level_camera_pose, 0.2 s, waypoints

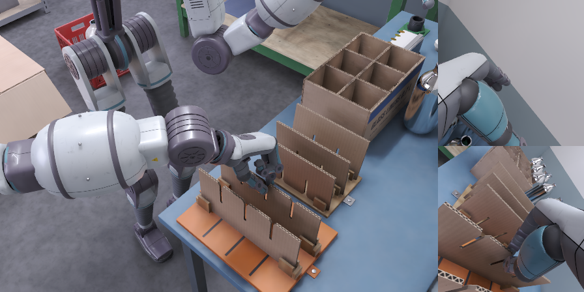R 68 727 555, 31 93 -20, 77 -12 63, 0, tips 21 47 152, 25 69 155, 9 55 79. L 464 443 826, 44 40 -80, -89 9 -45, 119, tips 21 14 152, 30 -130 154, 6 -130 154. Camera 1603, -3 74 68, 100 5 0
R517682389531593480577488563000t500500500i500500500m500500500 L616611456544540420411509455119t500500500i500500500m500500500

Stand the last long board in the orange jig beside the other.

Rt500498500i500501500m500500501
